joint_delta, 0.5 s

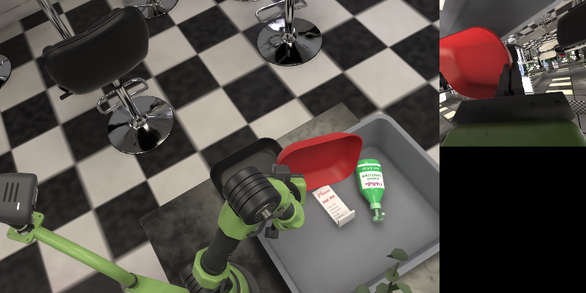R joints 40 24 144 -55 -55 37, 278 -72 951, 73 28 -62, -27 96 12, 2. Camera -103 -172 1780, 44 26 -86, 28 -95 -15

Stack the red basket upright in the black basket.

R506501499497487509498
